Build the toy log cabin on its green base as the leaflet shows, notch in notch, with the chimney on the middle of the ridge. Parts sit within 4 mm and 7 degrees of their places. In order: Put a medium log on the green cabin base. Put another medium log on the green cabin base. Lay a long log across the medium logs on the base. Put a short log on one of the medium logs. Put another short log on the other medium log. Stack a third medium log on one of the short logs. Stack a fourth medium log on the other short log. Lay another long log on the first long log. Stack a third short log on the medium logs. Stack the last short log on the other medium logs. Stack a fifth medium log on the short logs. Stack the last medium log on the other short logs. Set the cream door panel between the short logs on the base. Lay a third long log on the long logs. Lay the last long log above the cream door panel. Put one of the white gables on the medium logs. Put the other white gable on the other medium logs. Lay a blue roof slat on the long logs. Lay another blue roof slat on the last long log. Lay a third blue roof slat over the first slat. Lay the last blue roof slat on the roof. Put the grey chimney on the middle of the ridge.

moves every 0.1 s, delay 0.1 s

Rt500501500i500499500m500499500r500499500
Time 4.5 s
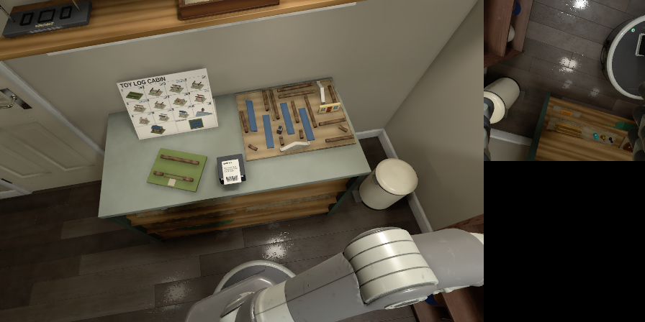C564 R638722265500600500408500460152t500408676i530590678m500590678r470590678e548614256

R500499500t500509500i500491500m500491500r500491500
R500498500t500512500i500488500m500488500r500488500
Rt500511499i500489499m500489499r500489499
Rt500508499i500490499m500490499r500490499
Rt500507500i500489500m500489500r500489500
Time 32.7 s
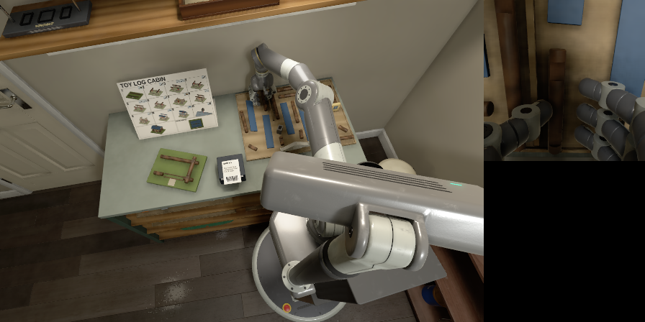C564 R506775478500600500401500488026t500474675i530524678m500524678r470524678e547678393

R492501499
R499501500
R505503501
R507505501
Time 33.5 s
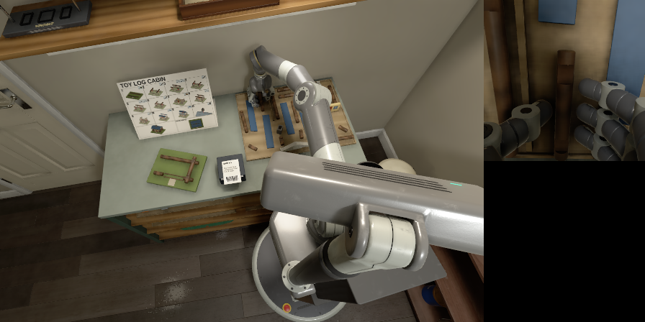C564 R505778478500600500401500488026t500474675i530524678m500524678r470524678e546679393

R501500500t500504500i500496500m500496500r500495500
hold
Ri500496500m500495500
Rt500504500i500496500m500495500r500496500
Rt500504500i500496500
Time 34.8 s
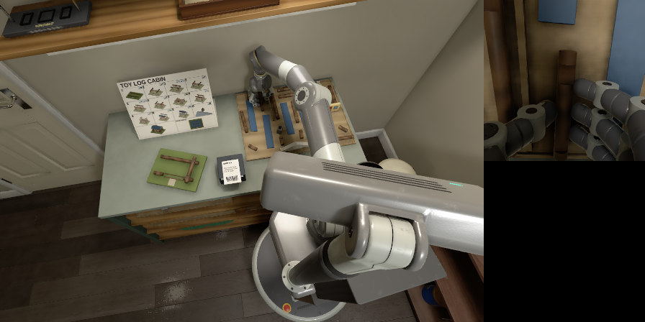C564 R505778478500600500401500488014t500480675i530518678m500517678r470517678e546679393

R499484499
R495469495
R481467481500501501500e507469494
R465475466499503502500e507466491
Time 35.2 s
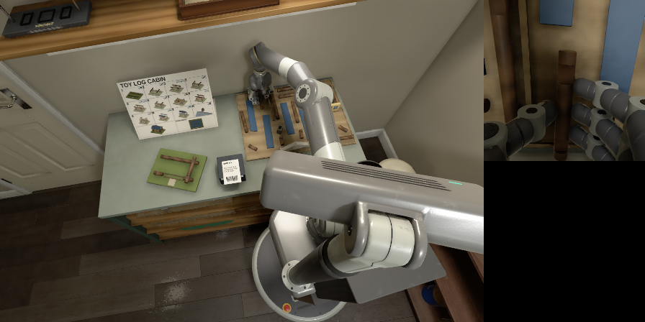C564 R504773478500600500401500488014t500480675i530517678m500517678r470517678e547674392

R457484459499503502500e501468490
R454492456500503502500e496474491
R454497455499504503500
R454498456499504503500
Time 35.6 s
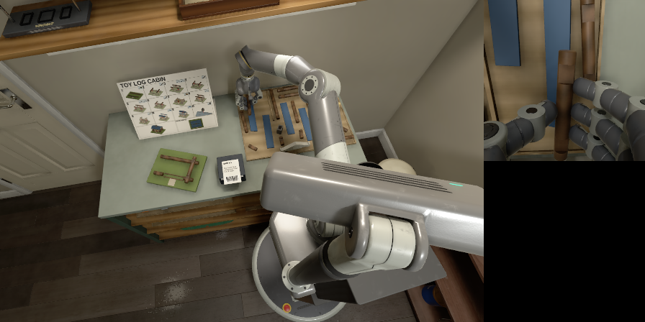C564 R486763460497600501400497493014t500480675i530517678m500517678r470517678e548660388

R454499456499504503500
R452500455499504504500
R452500457500504504500e486492495
R451500459500505504500
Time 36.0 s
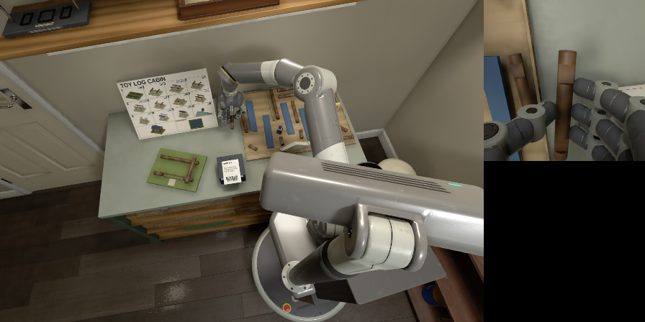C564 R465763439492600500400492500014t500480675i530517678m500517678r470517678e542653385

R450500461500505504500
R448500461500504504500
R448500463500504504500
R447499466500504504500e471504493
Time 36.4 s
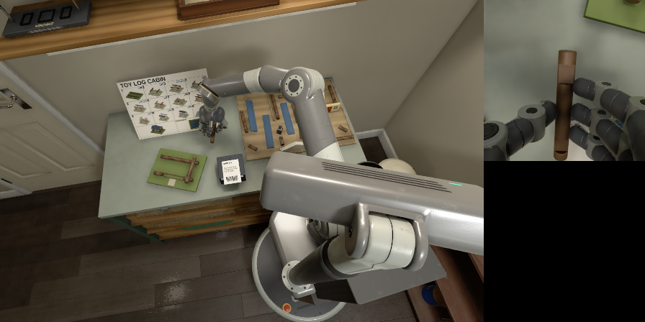C564 R443763421487599501401487507014t500480675i530517678m500517678r470517678e532651381

R445499467500504504500e468507492
R445500467500504504500e465508490
R444500468501504503500e463510488
R444500469501504503500e462511485
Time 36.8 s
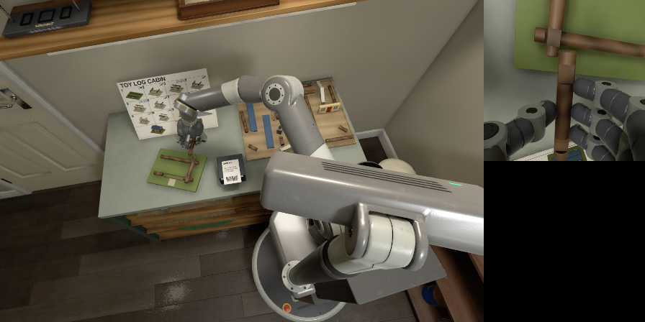C564 R419763405482598502403482513014t500480675i530517678m500517678r470517678e517653377

R445501469500503504500
R446500471501503503500
R452501474501503502500
R461503478501502502500
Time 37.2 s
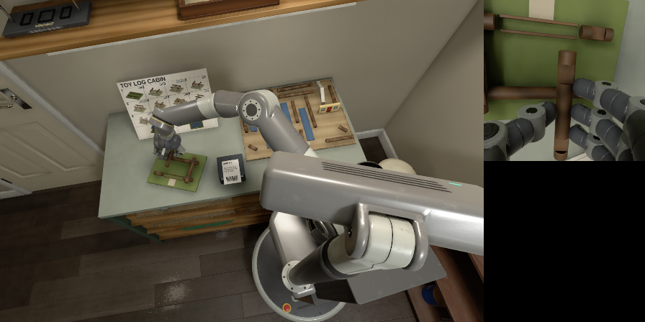C564 R394763391478598504404478519014t500480675i530517678m500517678r470517678e499659369

R477510487
R490514495
R497510499
hold
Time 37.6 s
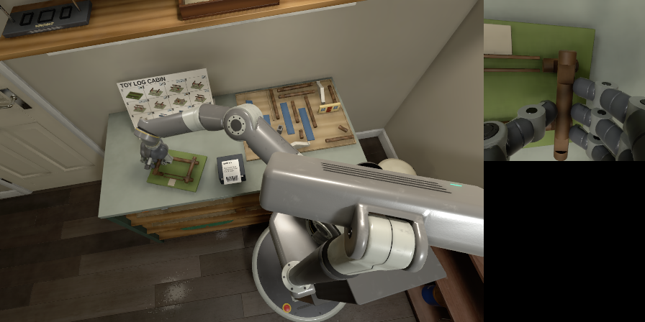C564 R382767384477597505405477520014t500480675i530517678m500517678r470517678e489666363

R501500500500500501500
hold
hold
R501507501
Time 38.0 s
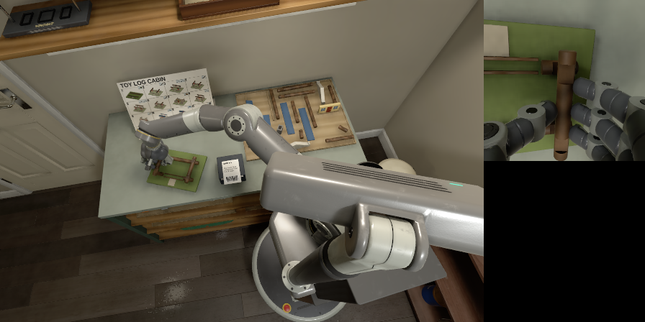C564 R382768384476597505405476520014t500480675i530517678m500517678r470517678e489666363

R502514501501501500500
R501513501
R500507500
hold
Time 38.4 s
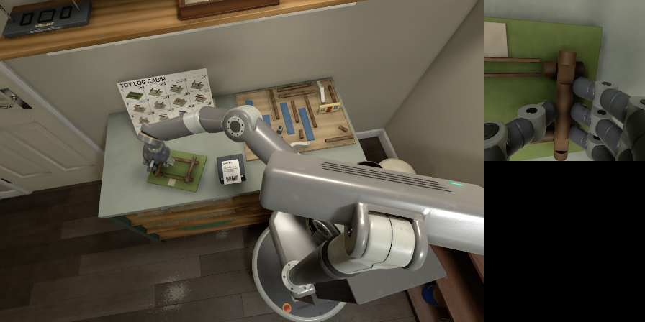C564 R382773385477597506405476521014t500480675i530517678m500517678r470517678e488668363

hold
R500501500
hold
hold
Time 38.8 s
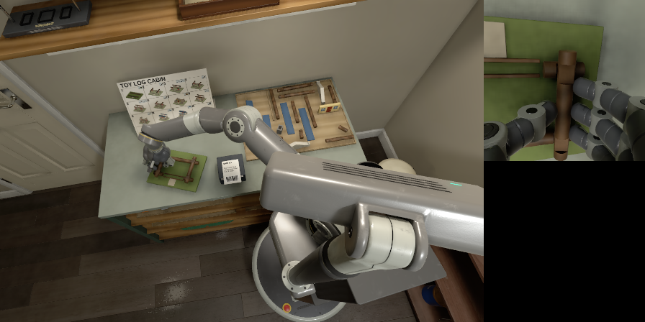C564 R382773385476597506405476521014t500480675i530517678m500517678r470517678e488668363

hold
Rt500504498i500498499m500498499r500498499
Rt500499500i500499500m500499500r500499500
Rt500498500i500502500m500502500r500502500
Rt500497500i500503500m500503500r500503500
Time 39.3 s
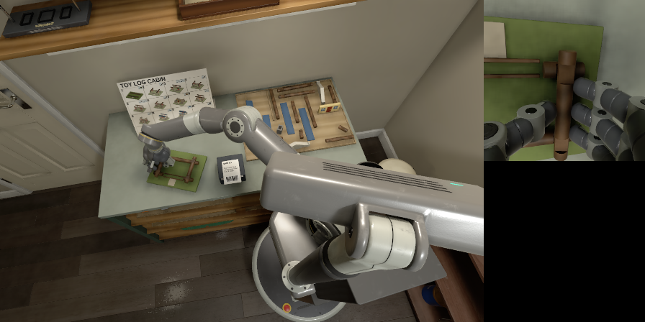C564 R382773385476597506405476521015t500479675i530518678m500518678r470517678e488668363

Rt500496500i500504500m500504500r500504500
Rt500495500i500505500m500505500r500506500
hold
Ri500503500m500503500
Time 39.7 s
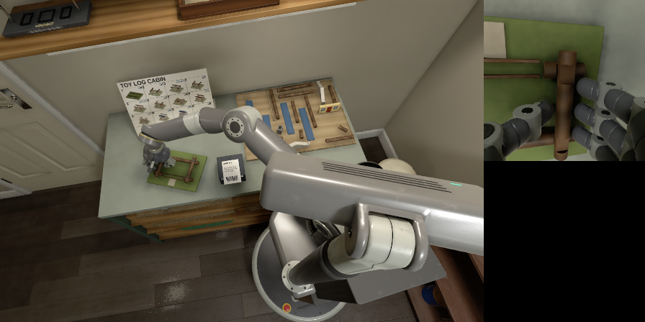C564 R382773385476597506405476521024t500475675i530523678m500522678r470522678e488669363

hold
hold
R500495500e503501503
R500487500e504496502
R501481500
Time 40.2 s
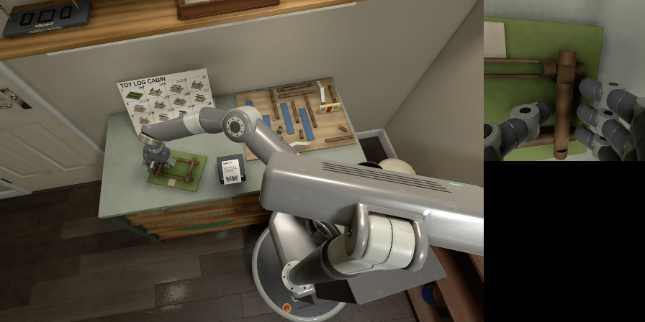C564 R382773385477597506405476521028t500473675i530525678m500524678r470524678e489669364

R501479500
R500485500
R500494500
hold
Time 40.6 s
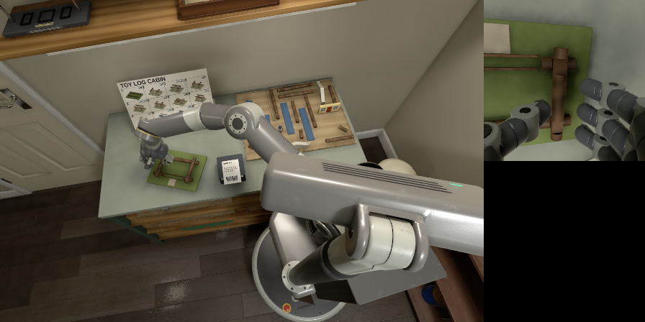C564 R383765385476597506405476521028t500473675i530525678m500524678r470524678e490664363

R500499500
hold
hold
R509490504r500499500
R521481508499499499500t500503499i500498499m500498499r500498499
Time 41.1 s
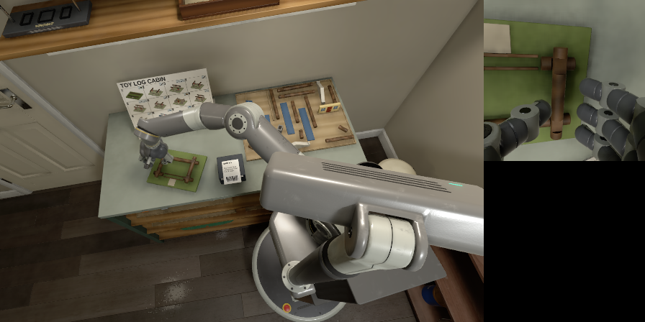C564 R382765385476597506405476521028t500473675i530525678m500524678r470524678e490664363

R538482515499498499500t500499500i500499500m500499500r500499500
R552489520499498499500t500502500i500499500m500499500r500499500
R559495523499497498500t500505499i500498500m500498500r500497500
R560498523499497497500t500507498i500496499m500496499r500496499e545482517
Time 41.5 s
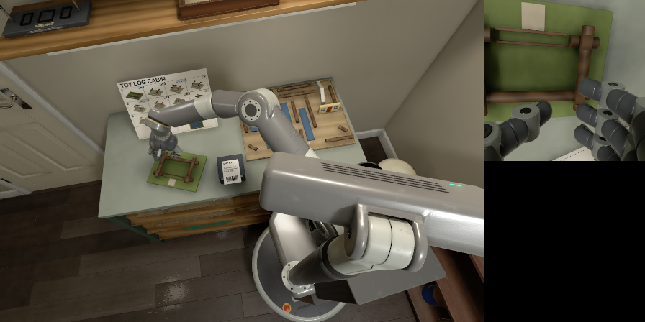C564 R398758391477597505405477519026t500474675i530524678m500523678r470523678e503653369

R560500523499497497500t500499501i500500501m500501500r500501500e545486515
R560500523499497497500i500501500e544486511
R560500523499496497500m500502501e542488509
R559500523499496497500i500501500e541490507
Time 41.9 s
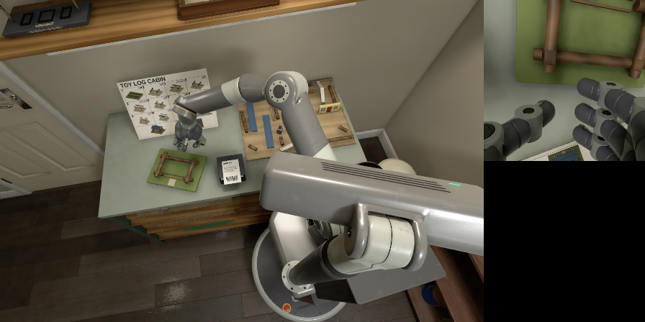C564 R424757402480598503403480515023t500476675i530522678m500523678r470522678e523645375

R560501523499497497500e540491505
R560500523499497497500e539493503
R559499523499496497500e537494501
R559500523499496496500e535495500
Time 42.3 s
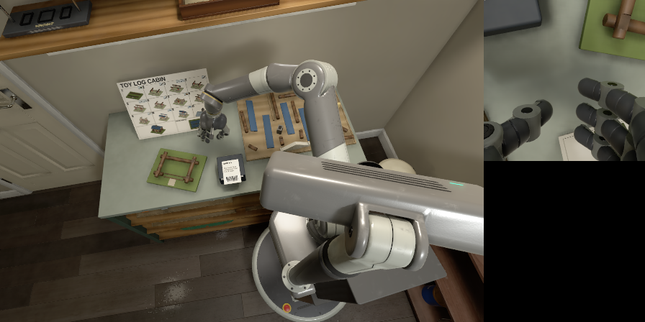C564 R451757413483599502402483509025t500475676i530523678m500523678r470523678e542641378

R559501523499496496500e534496499
R559501523500496497500e533497498
R560500523500496497500e532498496
R559500523500496497500e530499496
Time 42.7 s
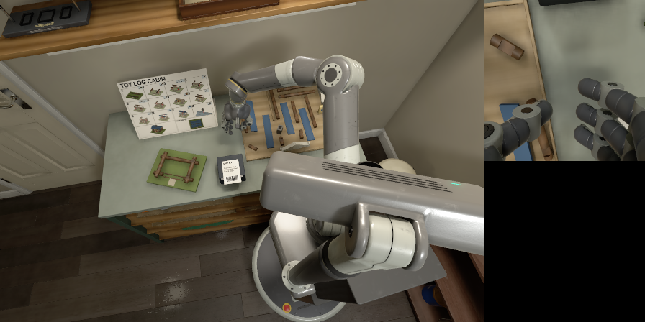C564 R477757423487599501401487503025t500475676i530523678m500523678r470523678e558639378

R558500523500496497500e528500496
R559500523500496496500e527501496
R559500523500497496500
R559500523500497497500
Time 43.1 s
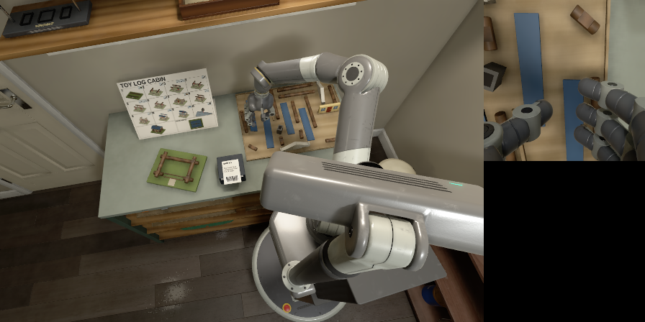C564 R504757434492600500400492496025t500475676i530523678m500523678r470523678e572639376

R559500523500497497500
R559500522500497497500
R558500523500497498500e522509497
R558500523500497498500e522511498
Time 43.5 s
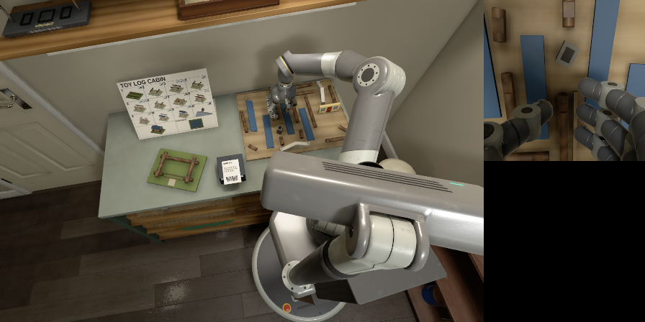C564 R530757445496600500400496491025t500475676i530523678m500523678r470523678e582640374

R559501522500497497500e518511499
R557501522500497497500e516511500
R549503519501498498500
R541505516501499499500
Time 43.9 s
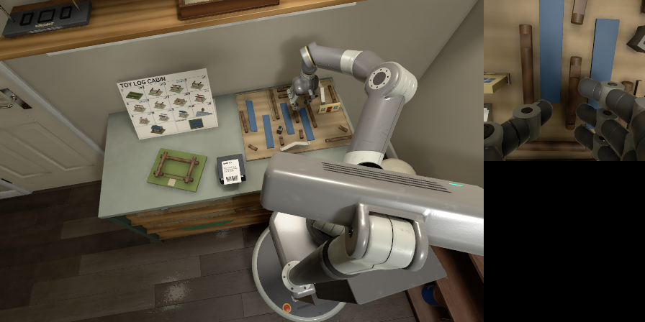C564 R556757455499600499401499486025t500475676i530523678m500523678r470523678e591645374

R526510510
R512513505500500499500
R503509502
hold
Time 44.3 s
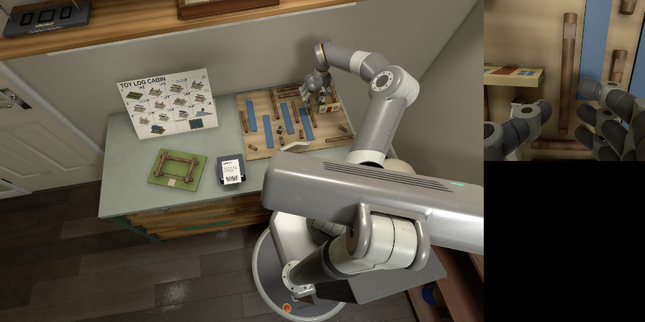C564 R569762460499600499401499485025t500475676i530523678m500523678r470523678e595650375

R500500500
hold
R500502500
R500509498
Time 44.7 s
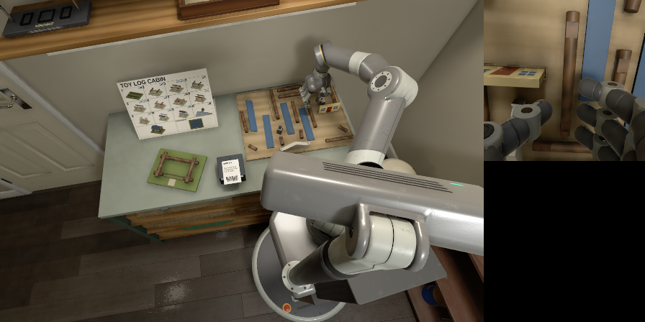C564 R569762461500600500401500485025t500475676i530523678m500523678r470523678e594651375

R499517498
R499521499
R500521500
R500519500
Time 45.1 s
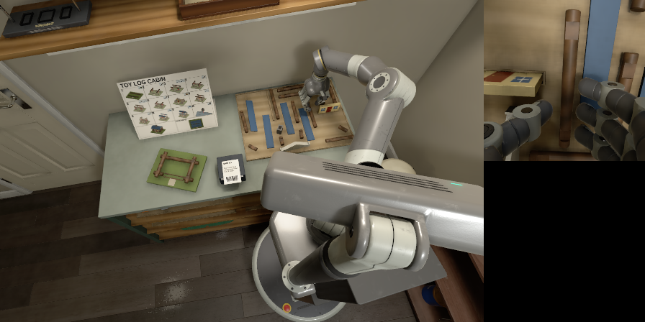C564 R569769460500600499401500485025t500475676i530523678m500523678r470523678e595654377

R500517499
R502511500
R504503500
R506500500
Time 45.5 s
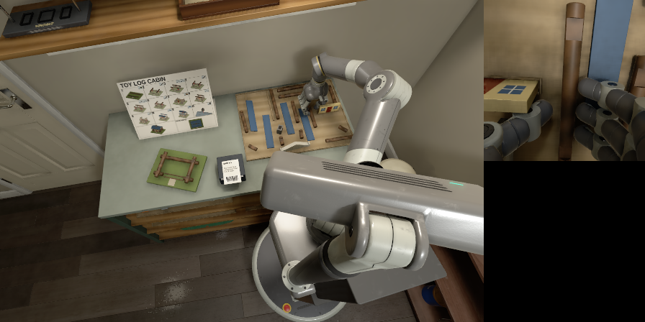C564 R569776460500600500401500485025t500475676i530523678m500523678r470523678e595658379

R508500501
R507500501e506503498
R505500501
R501501500
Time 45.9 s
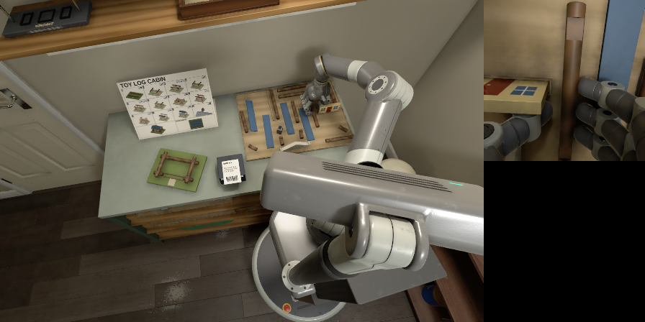C564 R572776461500600500401500485025t500475676i530523678m500523678r470523678e596658378

R497502500
R496503500
R498504499
hold
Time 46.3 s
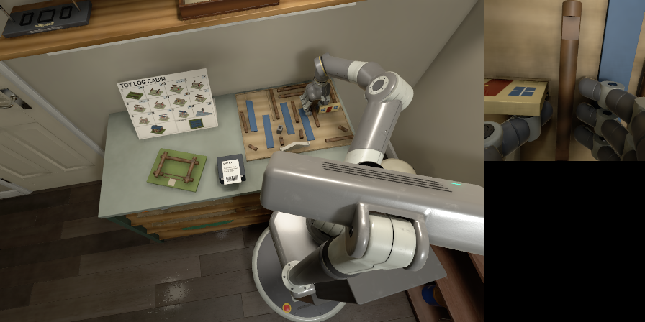C564 R572777461500600500401500485025t500475676i530523678m500523678r470523678e596659378

hold
Rt500504500i500496500m500495500r500496500
Rt500505500i500495500
R500500500t500505500i500495500m500494500r500495500
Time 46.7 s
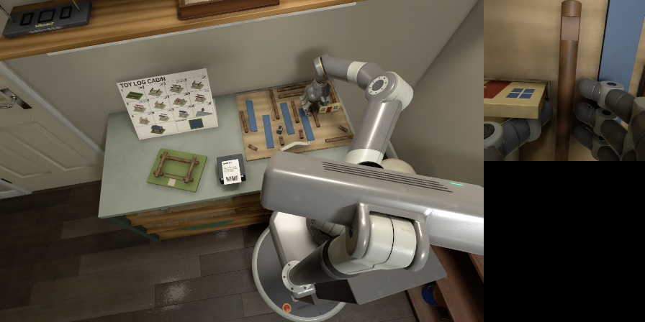C564 R572778460500600500401500485022t500476676i530522678m500521678r470522678e596659379

Rt500502500i500499500m500499500r500499500
Rt500503499i500498500m500498499r500499500
Rt500507497i500497499m500496498r500497499
Rt500510496i500495498m500494498r500496498
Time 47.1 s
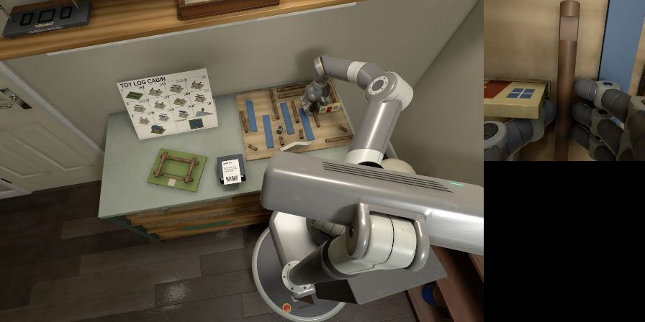C564 R572778460500600500401500485016t500479676i530519678m500518678r470519678e596659379

hold
Rr500496499
hold
hold
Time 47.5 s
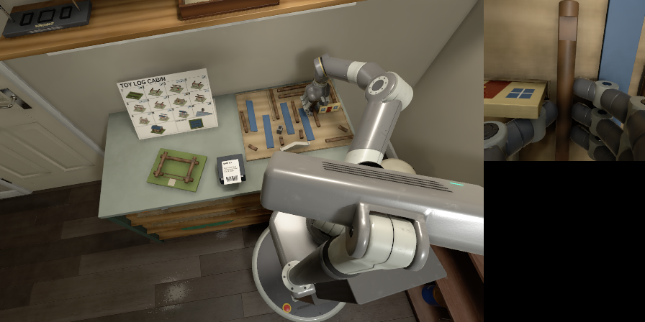C564 R572778460500600500401500485014t500481675i530517677m500518678r470518677e596659379

R498484500500499500500
R493468498500498500500
R476463493500496500500
R456468489500493500500
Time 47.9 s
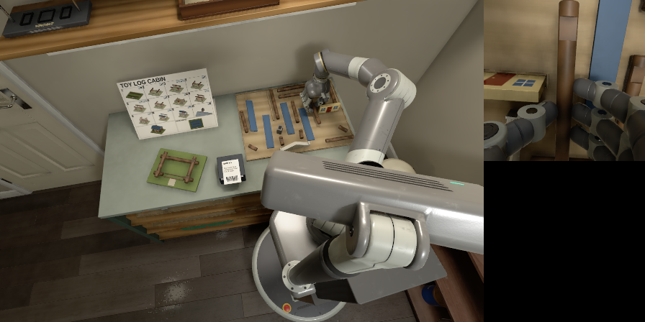C564 R569769460500600500401500483014t500481675i530517677m500517678r470518678e596655377

R443479486500491500500e480482499
R439490484499490500500e479490503
R437496484499489500500e476494507
R436499484500489500500e474496508
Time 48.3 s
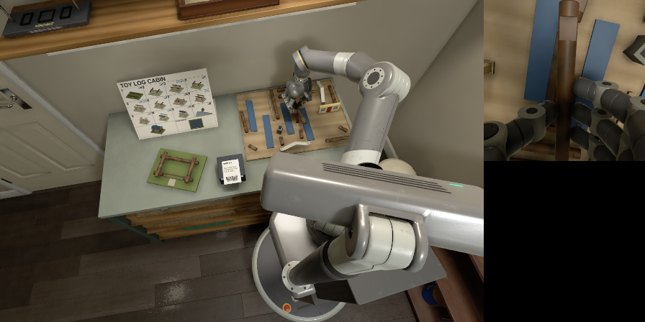C564 R544761453500600500405500469014t500481675i530517677m500517678r470518678e588646376

R436500484500488500500e472499509
R437499484499487500500e471501509
R437500483499487500500e470502509
R437500483500487501500e468503509
